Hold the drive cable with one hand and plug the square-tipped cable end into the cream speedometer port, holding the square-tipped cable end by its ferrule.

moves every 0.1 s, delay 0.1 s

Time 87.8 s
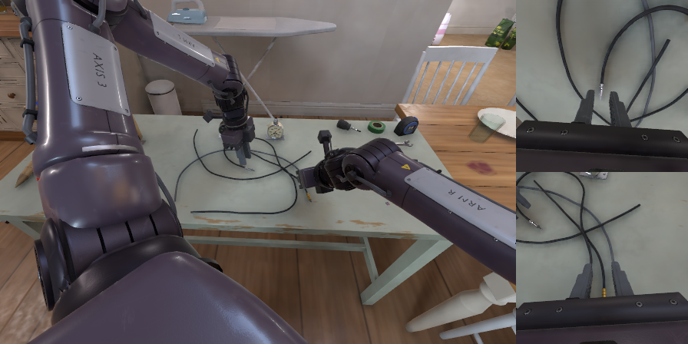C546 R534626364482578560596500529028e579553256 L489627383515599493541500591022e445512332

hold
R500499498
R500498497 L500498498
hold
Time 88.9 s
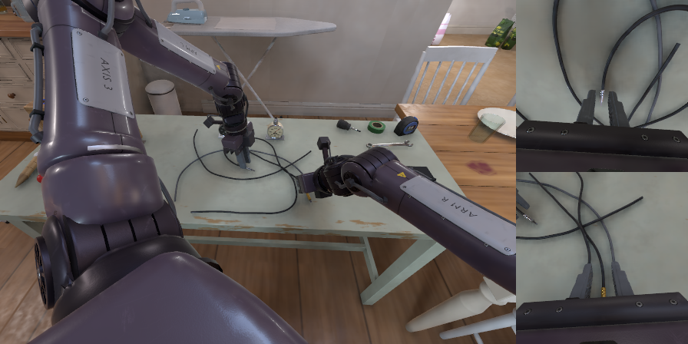C546 R534631364481578560596501529023e578557256 L488633383515599493540501592018e445515334

R500509498 L500508498
L500504498
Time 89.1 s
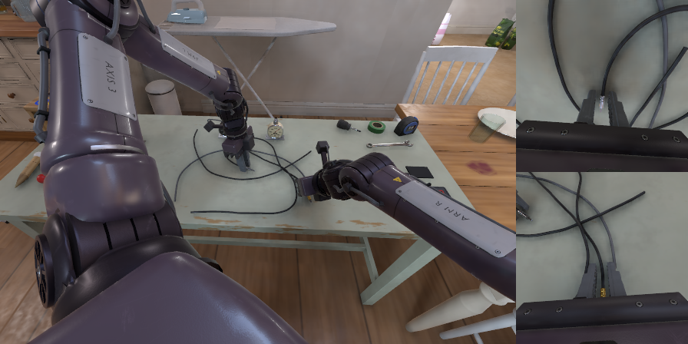C546 R534634364481578560596501529015e578558256 L488636383516598492539501592018e445517335

R500504498
hold
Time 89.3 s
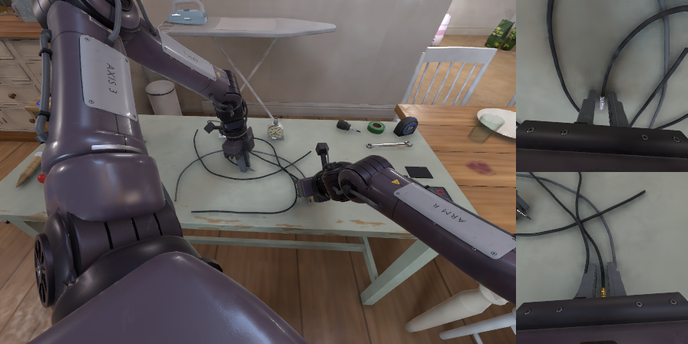C546 R534635365481577561596500529015e578559257 L489636384516598493539500592018e445518336

hold
R500504498499500500485 L499504498500500500482
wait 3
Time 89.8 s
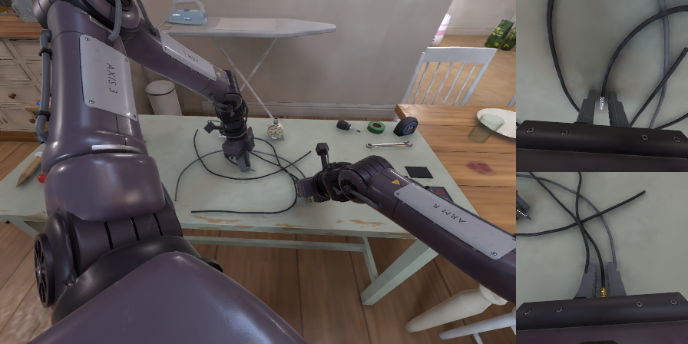C546 R534635365481577561596500529015e578559257 L488636384516598493539500592018e445517336

L500504499
hold
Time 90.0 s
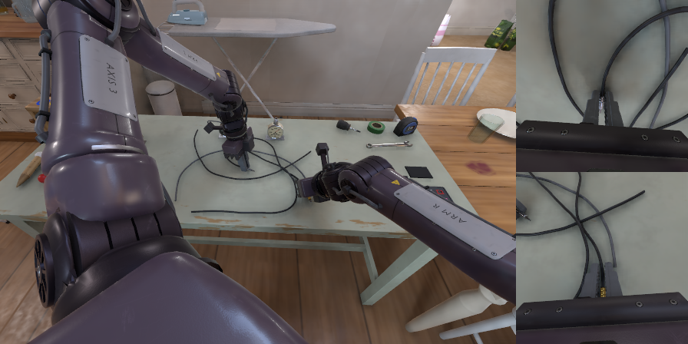C546 R534635365482577561596500529009e578559257 L488636384516598493539500592008e445518336

hold
hold
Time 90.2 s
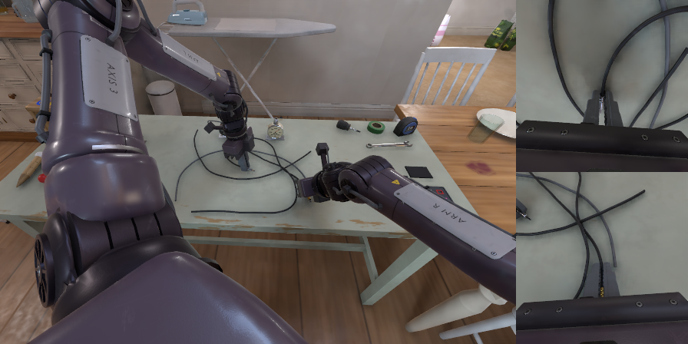C546 R534635365482577561596500529004e578559258 L489636384516598493539500592007e446518337

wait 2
R500501499 L501495501500502501500
R500497499 L503485504501504503500
